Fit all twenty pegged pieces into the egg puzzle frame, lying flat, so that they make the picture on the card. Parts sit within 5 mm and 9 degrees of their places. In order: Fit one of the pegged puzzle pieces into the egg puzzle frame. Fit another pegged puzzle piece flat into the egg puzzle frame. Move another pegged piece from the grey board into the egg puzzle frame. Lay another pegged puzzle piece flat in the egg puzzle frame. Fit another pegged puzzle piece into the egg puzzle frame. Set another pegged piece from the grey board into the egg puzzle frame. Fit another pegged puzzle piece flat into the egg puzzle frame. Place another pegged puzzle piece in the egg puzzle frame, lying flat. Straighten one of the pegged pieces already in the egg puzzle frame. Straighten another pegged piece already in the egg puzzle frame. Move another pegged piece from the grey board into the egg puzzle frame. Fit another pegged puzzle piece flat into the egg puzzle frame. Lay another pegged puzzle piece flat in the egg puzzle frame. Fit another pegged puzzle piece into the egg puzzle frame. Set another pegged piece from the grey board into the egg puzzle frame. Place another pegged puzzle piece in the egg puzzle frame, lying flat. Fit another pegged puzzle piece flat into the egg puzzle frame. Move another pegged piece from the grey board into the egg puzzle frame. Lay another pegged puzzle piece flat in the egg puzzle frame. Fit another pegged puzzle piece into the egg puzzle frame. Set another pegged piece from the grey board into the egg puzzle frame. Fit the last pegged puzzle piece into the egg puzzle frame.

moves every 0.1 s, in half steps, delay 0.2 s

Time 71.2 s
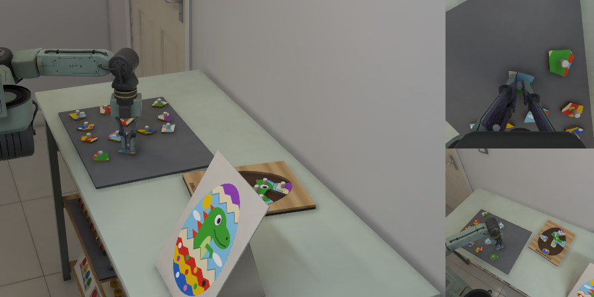C528 R439729681500600500400500497010e350677691

R500480500e501484498
R503462499e507474498
R518454492500492500500e520470503
R535458481500482500500e540472508
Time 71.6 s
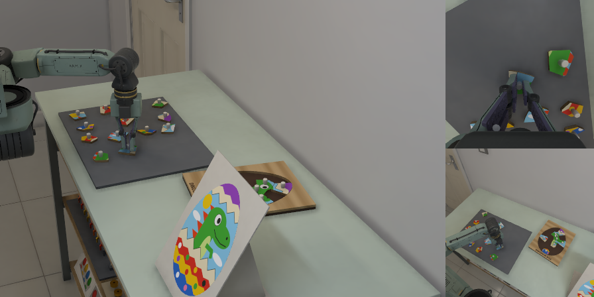C528 R439728681500600500400500497009e350676691

R557468467500476500500e560466511
R575476457500476500500e583466513
R589488449500476500500e598472512
R599494444500474500500e612474507
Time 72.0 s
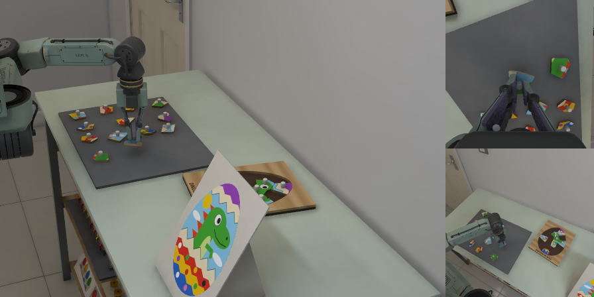C528 R445719677500600500401500486009e357669692

R601498443500474500500e611476500
R602498441499476497500e613482492
R602500441499476497500e612486485
R602502441501474498500e612488479
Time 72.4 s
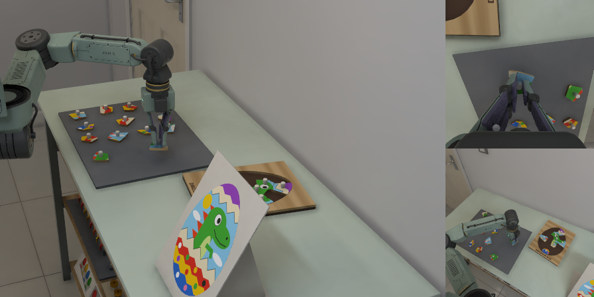C528 R465717666499600500405499469009e380664693

R602500441501474498500e610490472
R602500441501476498500e607490464
R602500441501476498500
R604500442501474498500
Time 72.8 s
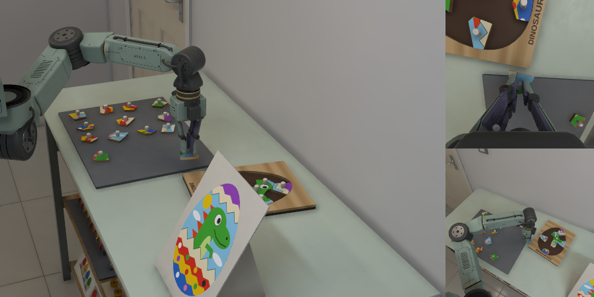C528 R483717656499600500411499454009e403661689

R601500443501474498500
R602502441499476497500e597502437
R602502441501476498500e591502431
R603500444501474498500e590504422
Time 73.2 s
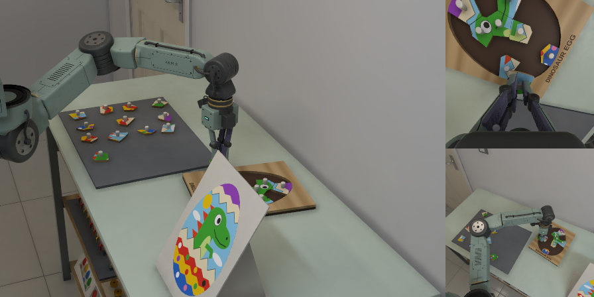C528 R507717642499600500422499437009e425661679

R596502446501474498500
R588506451501476498500
R572510460501476498500
R555512471501476498500
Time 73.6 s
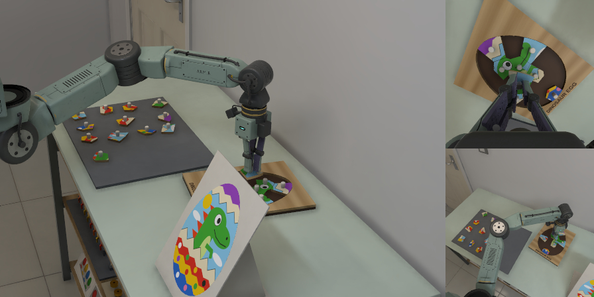C528 R525717631499600500433499426009e444662663

R536514483501480498500
R522518493501486498500
R509516499
R502512501
